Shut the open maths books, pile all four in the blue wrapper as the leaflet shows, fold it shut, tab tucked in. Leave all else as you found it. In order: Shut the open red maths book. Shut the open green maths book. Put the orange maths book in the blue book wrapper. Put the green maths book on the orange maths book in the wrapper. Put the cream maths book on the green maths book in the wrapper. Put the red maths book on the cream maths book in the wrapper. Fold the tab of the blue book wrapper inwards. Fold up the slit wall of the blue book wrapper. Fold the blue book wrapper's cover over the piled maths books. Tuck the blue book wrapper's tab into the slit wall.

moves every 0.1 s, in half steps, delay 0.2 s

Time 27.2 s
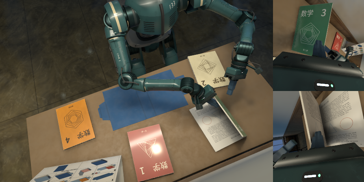C562 R580739345574562476433568470000e467717376 L593721357481573434421449466000e631704460

R437560471490500522500 L531538553515500465500
R445568474492500521500 L525556537516500464500
R454574479492500518500e479506500 L520566522518500466500
R467570484492500515500 L515566511516500467500
R477564489494500514500 L511560506513500470500
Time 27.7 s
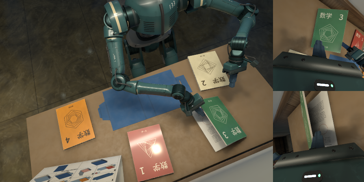C562 R565754338563572470423553465000e458718376 L601732369505583444410479461000e633702465

R483546493494500514500 L508550503511500477500
R488528495495500512500 L505536503508500482500
R490516495497500508500 L504520502
R492510497
R493506498
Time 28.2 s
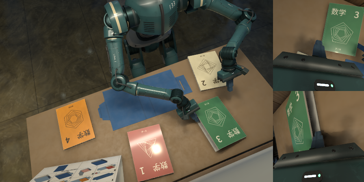C562 R561765336555577467418542462000e459719376 L603743370521585451408500461000e631706460

R493504498
R492502497
R492502497
R495502497
R495500497
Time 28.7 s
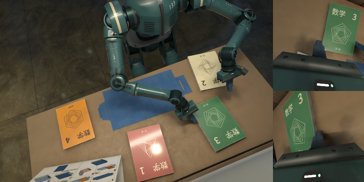C562 R559766335554577466417542462000e457720377 L603743370521585451408500461000e631706461

R492500497
R489500497
hold
hold
hold
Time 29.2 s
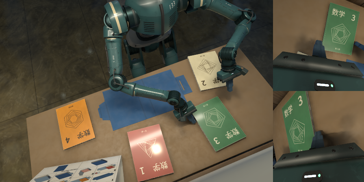C562 R557766335555577467417542462000e455720376 L603743370521585451408500461000e631706461

R493478498 L493480498
R479458497500500503500 L482464495
R452448494498500507500 L455462486503502500500e488490457
R425456494498502513500 L430476479
R404464492498502515500 L411490472504502502500
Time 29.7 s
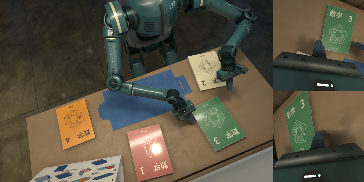C562 R552760334553578466417540462000e451717375 L598738369520585452408500461000e630705456

R393474491499502517500 L402502472
R387478491499502517500 L397510471504502502500
R384478491498502518500 L395510470504502502500
R384480491498502518500 L395512470504502502500
R386480489498502518500e421460514 L395512470503502500500
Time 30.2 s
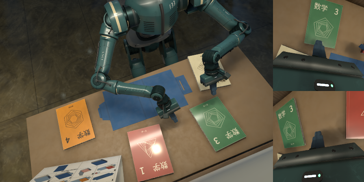C562 R525752332540584463411527463000e431710375 L573738361518587454407500463000e617709437

R384480491499502517500 L395512470504502502500e435486430
R384480491499502517500 L397512469504502502500e433478434
R386480492498502518500 L398510470e430476439
R389480489498500518500 L397512471503502503500e424478445
R396482491498502515500 L407510473503502503500e426482453
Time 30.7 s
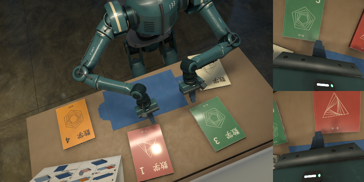C562 R495747330527588460407512464000e411700381 L546741354517589457407501464000e598706419

R410484492499502514500 L418510477504502502500
R429486496499502511500 L436506482
R448490496500500508500 L453504486
R472496498 L475502493
L490502498
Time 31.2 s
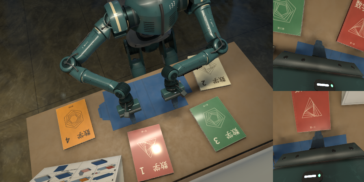C562 R474743328516590459406501465000e399693388 L527743348516590459406501465000e582704410

R500500500
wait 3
R500500500 L501500499
hold
L501500499
hold
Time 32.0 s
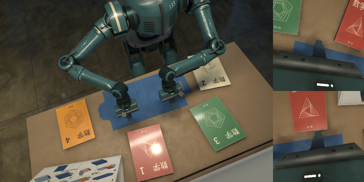C562 R472742328516590459406500465000e399692389 L526743348516590459406500465000e581704410

hold
B500499500
B499497500
B498494500
B497490500
B497487500
B496484500
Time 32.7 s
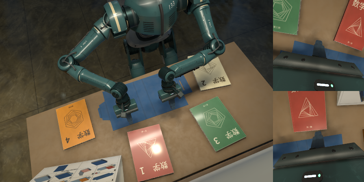C562 R471742328516590459406500465000e396692388 L524743348516590459406500465000e578704410

B495482500
B493479500
B493475500
B492472500
B492471500
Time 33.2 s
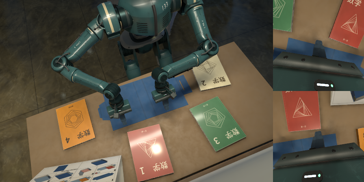C562 R460742327515590459406500465000e386692388 L513743347516590459406500465000e568704409

B491469500
B490467500
B490464500
B489463500
B489461500
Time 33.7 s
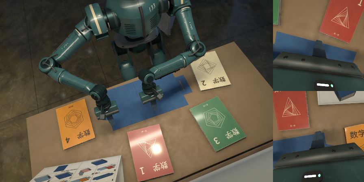C562 R442742326516590459406500465000e369692386 L496743346516590459406500465000e551704408

B489461500
B489460500
B488459500
B488458500
B488458499
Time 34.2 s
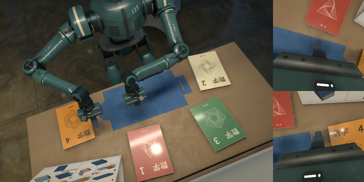C562 R423743324516590459406500465000e347692385 L477743344516590459406500465000e529704407

B488459499
B488460500
B489460500
B489461500
B489463500
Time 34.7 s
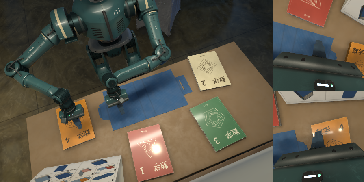C562 R398742323516590459406500465000e325692384 L452743343516590459406500465000e507704405

B490464500
B491466500
B491467500
B491470500
B492472500
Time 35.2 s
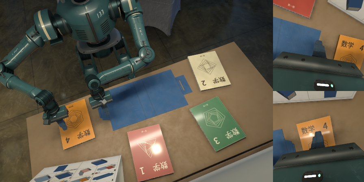C562 R381743321516590459406500465000e306692382 L434743341516590459406501465000e488704403

B493475500
B493477500
B494480500
B495483500
B496486500
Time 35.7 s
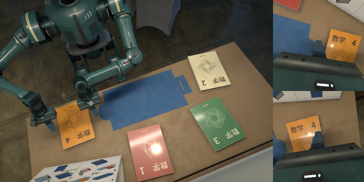C562 R366742321516590459406500465000e292692381 L419743340516590459406501465000e474704403

B497489500
B498493500
B499496500
hold
hold
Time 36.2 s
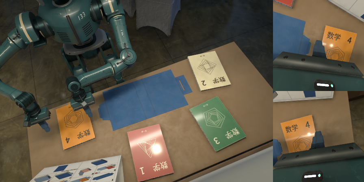C562 R361743320516590459406500465000e287692381 L414743340516590459406501465000e469704402

hold
R498530513 L494530514
R494560524 L487560528
R494576529 L482578534
R497574527500498500500 L485574532
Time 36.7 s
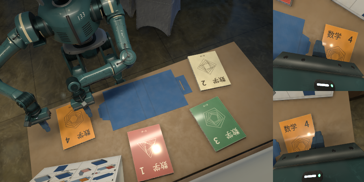C562 R360750323515590459406500465000e286694382 L412751344516590459406500465000e469707404

R497566521 L489566526500502500500
R498556515 L492556518
R500542508 L492544509
R500532506 L496532504
R501524501 L499524501
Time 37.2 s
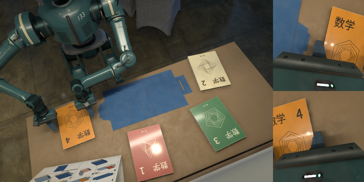C562 R359765327516590459407500464000e286698384 L410766348515590459406500466000e468715407

R500520500 L501520501
R501512499 L500512500
hold
hold
R507502502500500500500 L493506498
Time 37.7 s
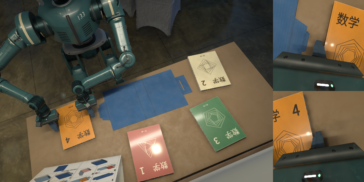C562 R359768328516590459407500464000e286700384 L409768349515589458406500466000e467716408

R515498505 L485498495
R524498508 L476498492
R522498507 L475498490
R515498505 L486498494
hold
L486498496
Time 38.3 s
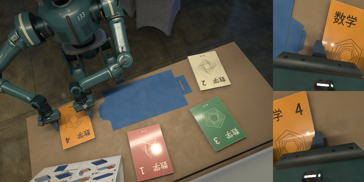C562 R362768329514590458406498465000e288701383 L407767347517590460406502465000e464715406

hold
R517496507 L485496498
R522488510 L480488496
R528478513 L478478496
R529464520 L476462503
R531456532 L476450516
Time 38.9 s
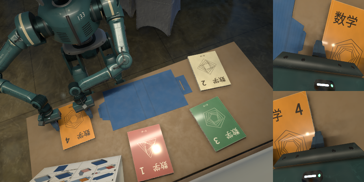C562 R362767329512590458406497466000e288701383 L407767347518590460407503464000e463715406

R531456553502498493500 L480450534497508508500e523476493
R534466571502500493500 L483460550e534476496
R535478579 L484474557497508508500e532488503
R534490577502498490500 L483484556497508508500e527492503
R532496566502498490500 L482490546497508508500e520484498
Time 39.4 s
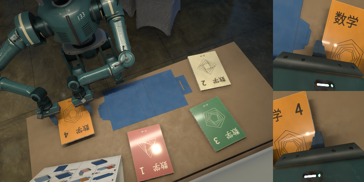C562 R363758338510590457405495469000e286699384 L409759356518590460406504465000e470711406

R530496551 L480492531497508508500e514486498
R529496533 L478492517
hold
hold
hold
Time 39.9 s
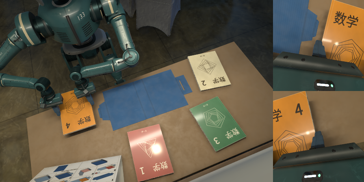C562 R364758348509590457405495471000e286700385 L410758365518590460405504468000e474708406

hold
B500502500
B501505500
B501508500
B502511500
B502513500
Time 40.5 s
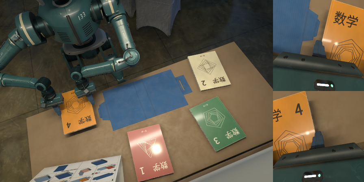C562 R366758349509590457405496470000e287700385 L412758365518590460405504468000e476708406

B502516500
B503518500
B503521500
B504523500
B504526500
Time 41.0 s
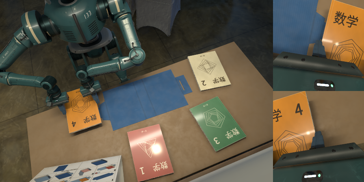C562 R374758350509590457405496470000e296700387 L420758367518590460405504468000e484708408

B504527500
B504529499
B505531499
B505533500
B505535500
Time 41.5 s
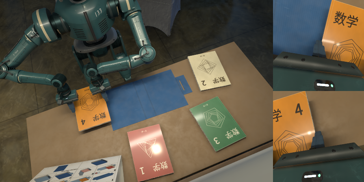C562 R388758353509590457405496471000e310700390 L434758370518590460405504468000e498708411

B505536500
B506538500
B506539500
B506540500
B506540500
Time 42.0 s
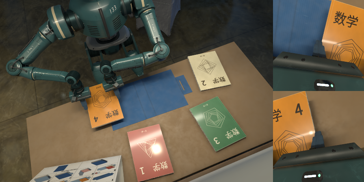C562 R408758357509590457405496471000e329700394 L454758374518590460405504468000e517708414

B506541500
B506541499
B506542499
B506542500
B507542500
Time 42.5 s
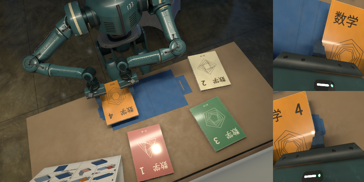C562 R431758362509590457404496471000e350700398 L477758378517590460405504468000e538708419

B507542500
B506541500
B506540500
B506539499
B506539499
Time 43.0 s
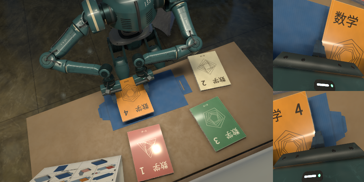C562 R450758366509590457404495471000e372700403 L496758382517590460405504468000e560708423

B505538500
B505537500
B505535500
B506533500
B505531500
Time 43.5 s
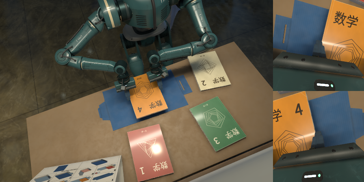C562 R469758369509590457404495471000e391700407 L515758386517590460405504468000e579708426

B505530500
B504528500
B504525500
B503523500
B503521500
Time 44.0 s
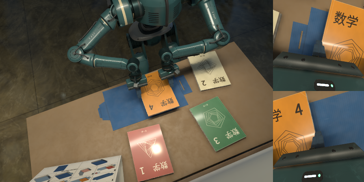C562 R484758372509590457404495471000e406700409 L530758389517590460405504468000e594708429

B503519499
B503516499
B502513500
B501511500
B501508500
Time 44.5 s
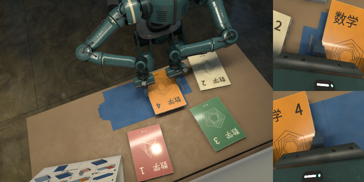C562 R493758374509590457404495471000e415700411 L539758391517590460405504468000e603708431

B501505500
hold
hold
hold
hold
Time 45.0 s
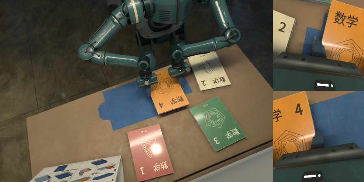C562 R496758374509590457404495471000e417700412 L542758391517590460405504468000e606708431

R517510519 L474504504
R509524525 L471520512
R503534527 L472530517
R502536523503496492500 L477532513
R506528516 L483524507
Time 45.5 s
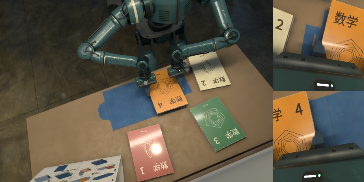C562 R494763377510590457405497470000e416700414 L540763393516590459405503469000e605711433

R509516510 L486514502
R508504506 L492502500
R503498503 L496496501
R492494500 L507492505
R483492496 L517490507
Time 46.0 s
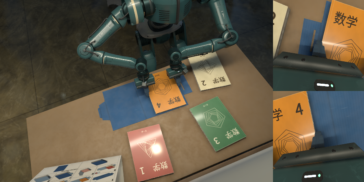C562 R493767378512590458405499469000e414700416 L539767395514590459405501470000e605713434

R485496495 L518494505
hold
R499500499
hold
R500496500 L500496500
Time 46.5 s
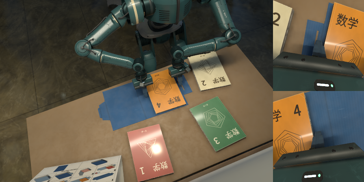C562 R491766378514590459405500469000e412698417 L542766396513590458405500470000e609713435

R504478499 L506480498
R512458492 L513462494
R534448481497498500500 L536452484499498499500
R557450468 L558452472
R578458458497498500500 L577458463497496500500
R586466450496496498500e573528438 L587466457497496500500
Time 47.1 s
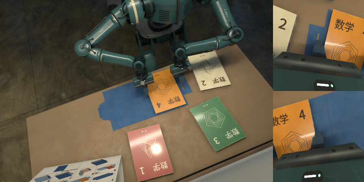C562 R495758375514589458405500468000e416699413 L547758393514590458405500470000e614708435

R592472447496496498500e581526438 L595472456496494498500
R592476447496496498500 L596476455496494498500
R594478449496496498500 L595476456496496498500
R592478447496496498500 L595476456496496498500
R594476446496496498500 L597476456496496498500
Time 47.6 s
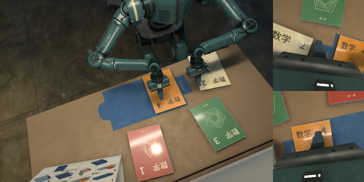C562 R518750362516588456406500465000e437706398 L570750382516588456406500466000e630700442

R592478447496496498500 L595476456496496498500
R585480454496496498500 L586478461496496498500
R573482459496496498500 L576482465496496498500
R559486467 L561486472497496500500
R542490476497498497500 L544488480
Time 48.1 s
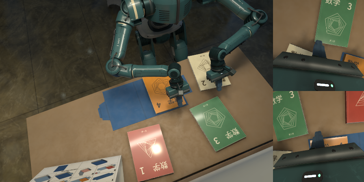C562 R541744349519587454408500462000e460706389 L594744371519586453407500463000e639695449

R523494487 L522492489
hold
hold
L500502500
hold
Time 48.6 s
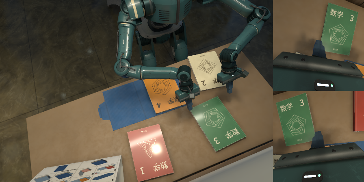C562 R549742345520586453408500461000e465706388 L601742367520586453408500461000e640694450

hold
hold
L499502501
hold
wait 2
R514520474 L511520477499500499500e492500491
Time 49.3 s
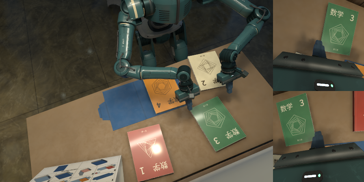C562 R549743345520586453408500461000e465706388 L601743367520586453408500461000e640695450

R527540449 L523540453
R533552435499498501500 L529550439
R533552438 L527550441
R533552441500498500500 L525550443
R530554444500498500500 L523554447
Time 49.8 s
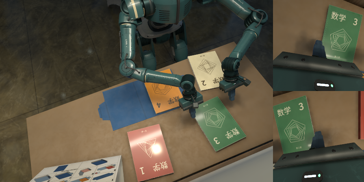C562 R555752333520586453408500460000e474707388 L606752356520586453408500461000e635697446

R527550452 L520552456499498499500
R520546466 L515546465
R512536481 L507536481
R506530492 L502530490
R504524496 L499524496
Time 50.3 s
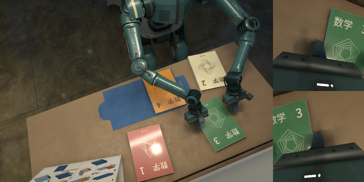C562 R561764323520586453408499460000e487709390 L610764346521586453408501460000e627702441

R503520500 L501520499
R500512500 L500512500
hold
hold
R507502502 L495500497
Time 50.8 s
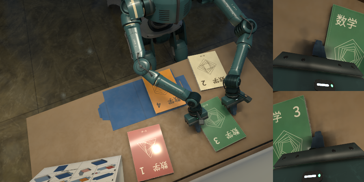C562 R561768322521585452409500460000e489710391 L610768345521585452408500460000e626704440

R514498506 L486496494
R525498510 L477496489
R526498511 L477496489
L483498493
R514498506
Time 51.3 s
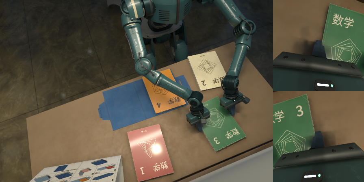C562 R564768323519586452408498460000e492709392 L608767344522585453409502459000e623704438

hold
hold
R518486511 L481484493
R518470514 L472470493
R509452522 L460452501
R491442535 L444444515497506505500
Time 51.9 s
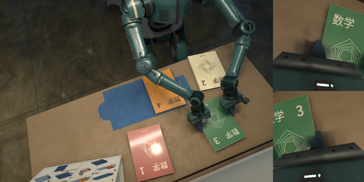C562 R564766324518586452408497461000e492709391 L607765344524586454409503459000e623703438

R467450553502498493500 L420450531
R446466569 L401464545497508505500
R436482578502500493500 L389480553497508505500
R435488580 L389488556497508505500e495504497
R435494580503498495500 L389496556497510505500e488506492
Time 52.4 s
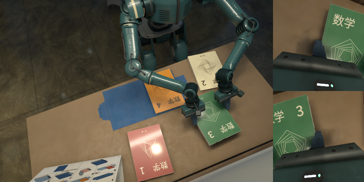C562 R551757333517586451407497463000e470709389 L595757353523586454408503460000e626701439

R435496580503498495500 L389494556
R433496581503500495500 L388496557498508507500
R432494580502500493500 L386496559497508508500
R433496578e413486535 L388496557497510508500
R435496580502498493500 L388494557
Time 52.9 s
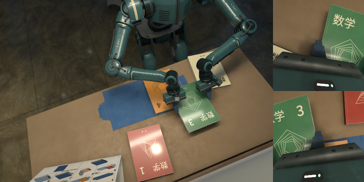C562 R528757350515586451406496466000e445710396 L574757369522586453407504463000e622703437

R435496580 L389494559497508505500
R435496580503500492500 L389496559497510505500
R440496574 L395494553497510508500e446508478
R449496567505498493500 L404494548e449490473
R464496556 L417492539e455486476
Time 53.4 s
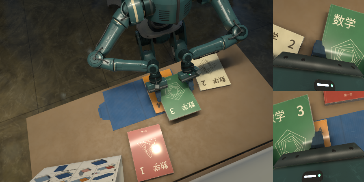C562 R504757369513585450405496470000e422704408 L550757386521586453406504467000e611707433

R479498546503496492500 L433494530497508508500e463488482
R500496530 L454492514e477490489
R516496518 L469494504
hold
hold
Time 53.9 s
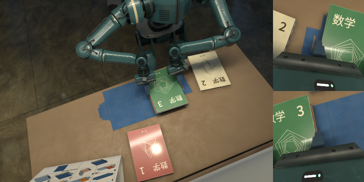C562 R494757376512586450405496470000e414698415 L540757393520586452405504468000e604705429

hold
R516508515 L479500503
R510520518 L478508509
R507528517502496493500 L480516510
R509526513 L483520507
R509520510 L487516504
